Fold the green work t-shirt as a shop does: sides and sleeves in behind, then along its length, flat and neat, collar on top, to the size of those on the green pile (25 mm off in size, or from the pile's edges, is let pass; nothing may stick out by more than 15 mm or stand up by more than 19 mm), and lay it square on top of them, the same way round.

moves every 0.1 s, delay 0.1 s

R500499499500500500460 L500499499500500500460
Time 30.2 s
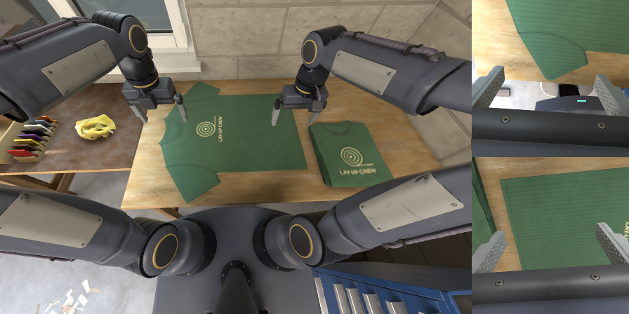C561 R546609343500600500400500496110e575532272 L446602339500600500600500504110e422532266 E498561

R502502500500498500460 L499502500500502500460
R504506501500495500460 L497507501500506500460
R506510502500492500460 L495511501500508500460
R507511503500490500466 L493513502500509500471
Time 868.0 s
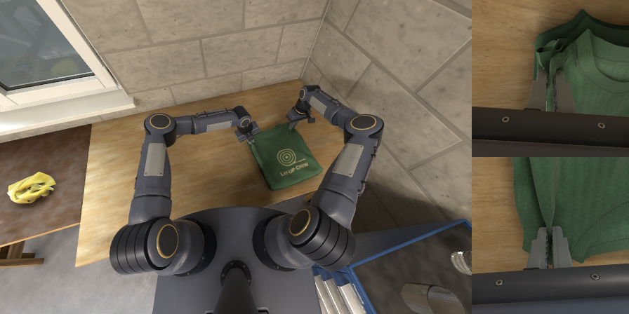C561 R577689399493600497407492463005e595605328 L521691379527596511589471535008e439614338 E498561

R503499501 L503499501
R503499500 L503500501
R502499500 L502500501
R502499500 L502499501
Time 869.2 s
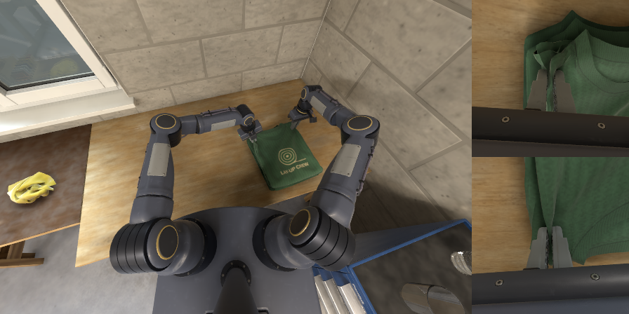C561 R580690401494600497407493463005e594607329 L524691381527596511589471535007e442614338 E498561

hold
hold
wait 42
L499499499499500502537
L497499498499500504500
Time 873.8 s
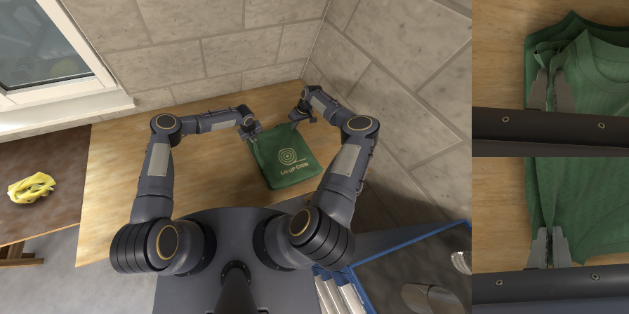C561 R580690401494600497407493463005e594607329 L524691381526596511589471535007e442614338 E498561

L495500497498500506500
L492500497497500507500
L492500496497500508500
L492499496497500508500e511502500
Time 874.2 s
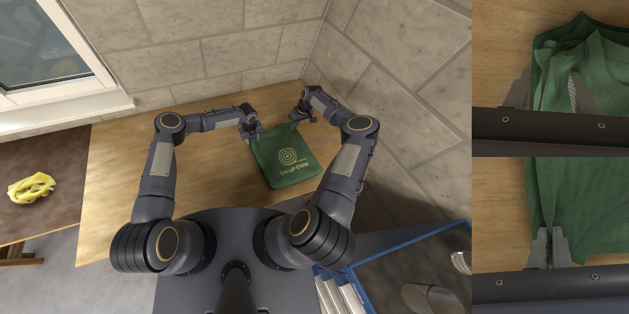C561 R580690401494600497407493463005e594607328 L522692380517598507591481536044e446613338 E498561

L494498497497500508500e514501500
L497497498497500507500
L499492499498500505500
L499487499499500503500
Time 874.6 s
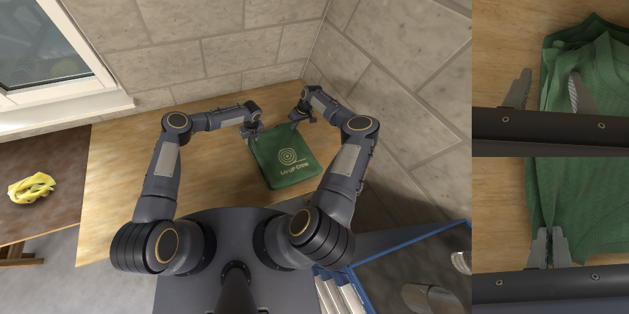C561 R580690401494600497407493463005e594607328 L520691380506600503593493537044e452612338 E498561

L498482499500500502500
L499479498499500502500
L499480499499500503500
L500483500499500503500
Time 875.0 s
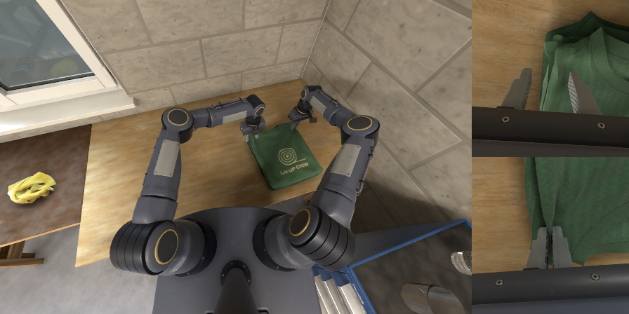C561 R580690401494600497407493463005e594607328 L520683380502600502593497537044e454608338 E498561

L500490499499500502500
hold
hold
hold
R501499500501500499539
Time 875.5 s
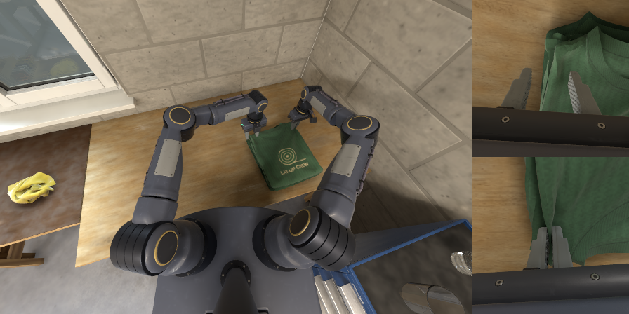C561 R580690401494600497407493463005e594607328 L520680380500600500593500537044e456605338 E498561

R503499500501500498500
R505498501501500498500
R506498502501500497500
R507498502502500496500
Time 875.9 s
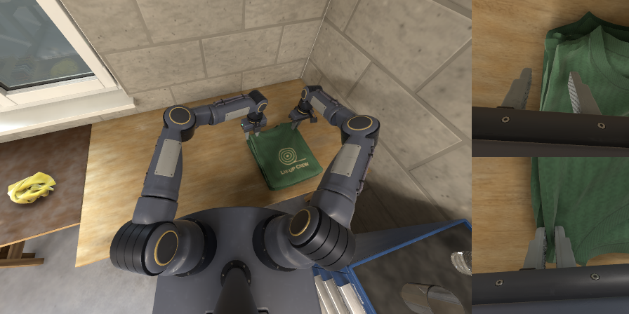C561 R582690402496600498407496463017e594607328 L520680380500600501593500537044e456605338 E498561

R506497502502500497500
R503496500
R500494499500500499500
R497489498
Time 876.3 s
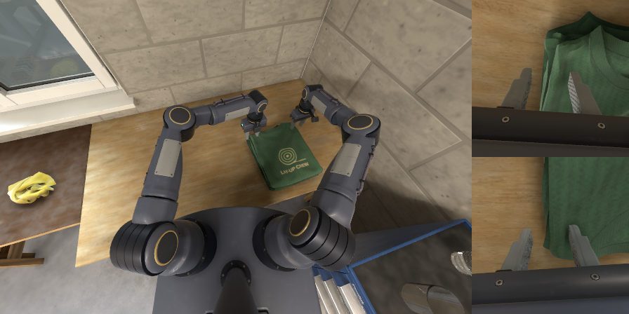C561 R584689402500600500407500463044e594606328 L520680380500600501593500537044e456605337 E498561

R496484498
R495479497
R494478497e502491497
R496486497
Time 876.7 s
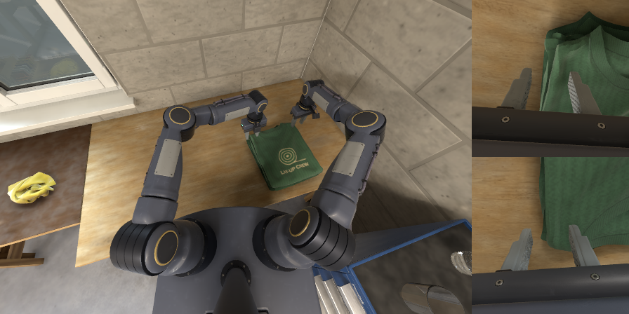C561 R582682402500600500407500463044e594601328 L520680380500600501593500537044e456605337 E498561

R499495498
R499499499
hold
hold
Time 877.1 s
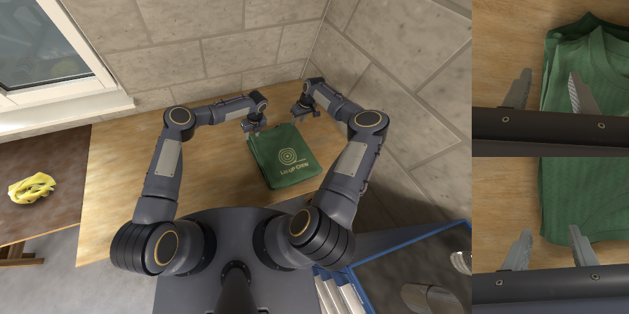C561 R582680402500600500407500463044e595600327 L520680380500600501593500537044e456605337 E498561

L499499498
R499494498500500500540 L499494498500500500540e499502500
R499486497500500500540 L500486498500500500540
R499479496500500500540 L502478497500500500540
R498474493500500500540 L504473495500500500536
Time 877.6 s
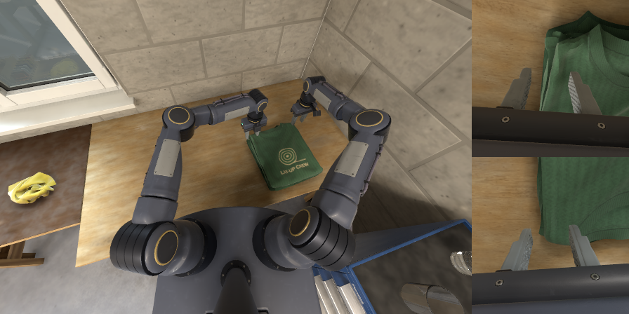C561 R582679401500600500407500463044e595599327 L520679379500600500593500537045e455605337 E498561

R497473490500500500526 L506473493
R498472488 L507473491
R498474484 L509474487e504490498
R499475480 L512475483
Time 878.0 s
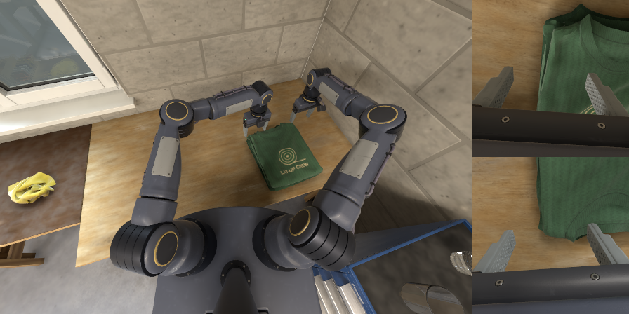C561 R581668399500600500407500463088e597590323 L523668378500600500593500537088e456598337 E498561

R499478477 L513479480
R499479475e512482481 L515481478
R500483475 L514485478
R500487477 L513488480
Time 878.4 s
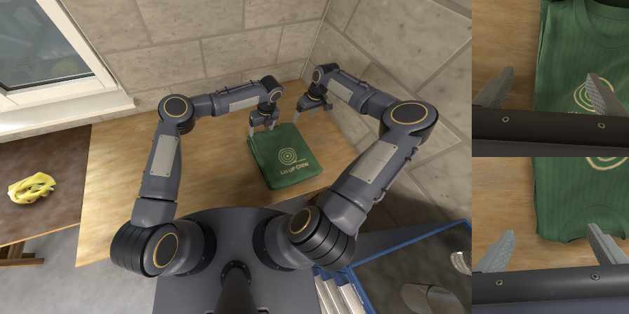C561 R581657389500600500407500463088e602581315 L529657369500600501593500537088e459593335 E498561

R499491483 L509492485
L504497492
hold
hold
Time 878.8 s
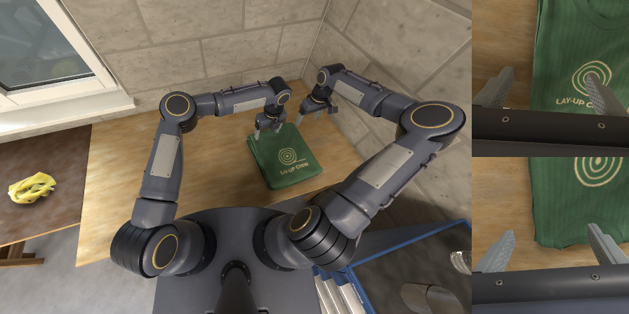C561 R581654382500600500407500463088e605576310 L533654363499600501593500537088e461590335 E498561

hold
R502497490500500500522 L503497490500500500522
R504495481 L508495482
R506493474 L512493476e506498498
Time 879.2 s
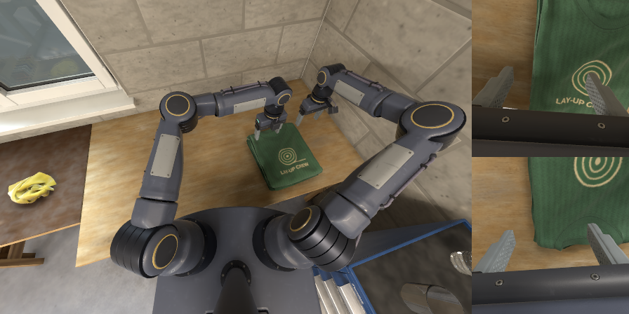C561 R582654380500600499407500463088e605575308 L534654362499600500593500537088e461590334 E498561

R507492471 L512493474
R507492470 L513493473
R507492470e507487475 L513492473
R506493473e506490478 L511493476
